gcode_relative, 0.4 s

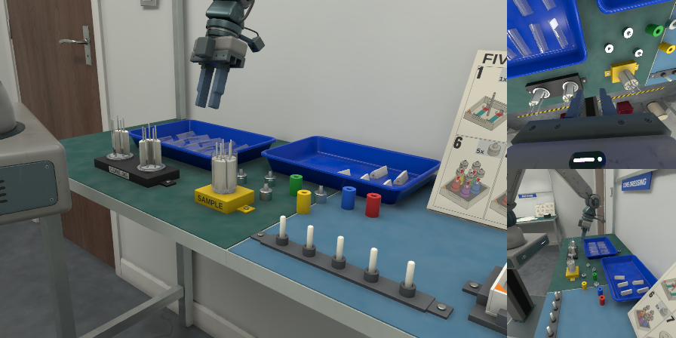R 475 83 157, -33 -14 -93, 18 -98 8, 30. Base. Camera 71 -678 304, 53 79 -31, 83 -56 2

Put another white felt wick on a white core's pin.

G91 G1 X84.7 Y-67.0 Z-14.1 A5.2 B-29.4 C-2.4 S29.9
